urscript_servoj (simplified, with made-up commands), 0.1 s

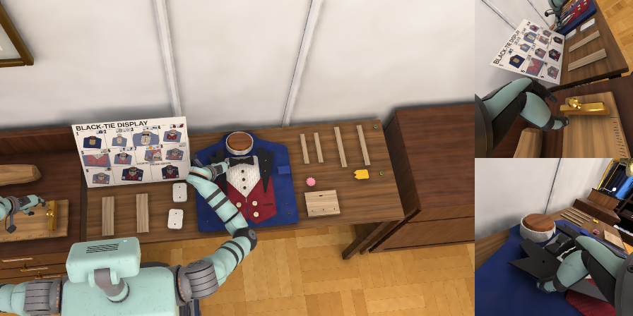R joints 33 40 -25 100 48 -125 159, 547 -341 907, 42 4 -91, 15 -99 2, 33, tips 13 8 104, 12 69 105, 6 38 53. L joints 11 63 10 116 117 -97 4, 398 341 1001, 0 0 -100, -61 79 0, 21, tips 13 -16 105, 13 -62 106, 6 -36 62. Torso joints 281. Base. Camera -231 -275 2761, 40 -7 -91, -10 -99 3
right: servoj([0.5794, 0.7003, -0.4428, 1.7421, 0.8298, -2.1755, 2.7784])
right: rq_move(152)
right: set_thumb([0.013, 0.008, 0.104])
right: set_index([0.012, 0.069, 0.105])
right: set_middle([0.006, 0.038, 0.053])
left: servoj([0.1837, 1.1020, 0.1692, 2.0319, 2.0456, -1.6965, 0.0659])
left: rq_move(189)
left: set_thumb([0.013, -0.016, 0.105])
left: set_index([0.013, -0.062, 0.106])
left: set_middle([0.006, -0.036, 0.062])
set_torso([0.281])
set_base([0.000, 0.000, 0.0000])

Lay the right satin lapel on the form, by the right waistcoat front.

right: servoj([0.5642, 0.6835, -0.4375, 1.7383, 0.7842, -2.1414, 2.7340])
right: rq_move(201)
right: set_thumb([0.013, 0.017, 0.104])
right: set_index([0.013, 0.061, 0.105])
left: servoj([0.1843, 1.1041, 0.1705, 2.0327, 2.0480, -1.6969, 0.0674])
left: rq_move(188)
left: set_thumb([0.012, -0.016, 0.105])
set_torso([0.280])
set_base([0.000, 0.000, -0.0001])
